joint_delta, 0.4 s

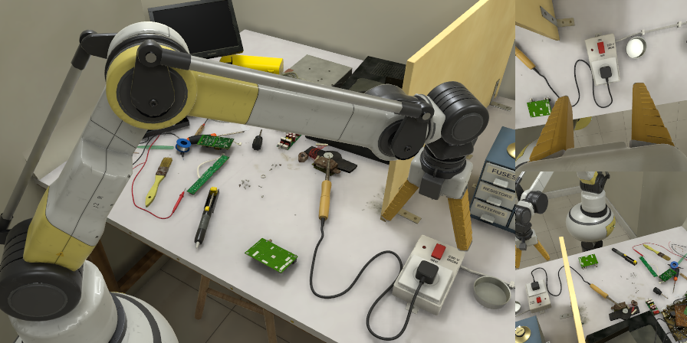R joints 90 36 112 0 90 -44, 34 -642 936, 0 -1 -100, -71 -70 0, 111. Torso joints 27. Camera -512 -256 1635, 74 -12 -66, -20 -98 -4

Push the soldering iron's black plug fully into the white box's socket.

done
